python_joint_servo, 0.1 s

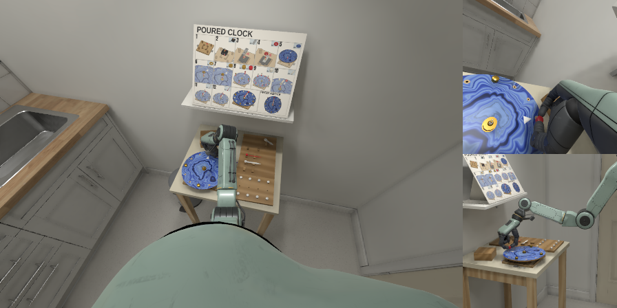R joints 17 25 84 23 -81 -39, 699 -89 53, -1 0 -100, 91 41 -1, 3, tips 22 38 129, 25 68 131, 8 53 78, -13 50 69. Torso joints 710. Base. Head -17 53. Camera 102 -22 822, 58 -18 -80, -30 -96 0
arm.servo_j([0.294, 0.434, 1.463, 0.407, -1.405, -0.680])
arm.gripper.move(0.003)
arm.move_thumb(0.022, 0.038, 0.129)
arm.move_index(0.025, 0.068, 0.131)
arm.move_middle(0.008, 0.053, 0.078)
arm.move_ring(-0.013, 0.050, 0.069)
torso.move(0.710)
base.move(0.000, 0.000, 0.000)
head.move(-0.300, 0.920)

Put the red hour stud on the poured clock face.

arm.servo_j([0.282, 0.442, 1.443, 0.406, -1.381, -0.675])
arm.gripper.move(0.000)
arm.move_thumb(0.023, 0.042, 0.127)
arm.move_index(0.025, 0.065, 0.129)
arm.move_middle(0.008, 0.053, 0.079)
arm.move_ring(-0.013, 0.050, 0.070)
base.move(0.000, 0.000, -0.001)
head.move(-0.298, 0.920)
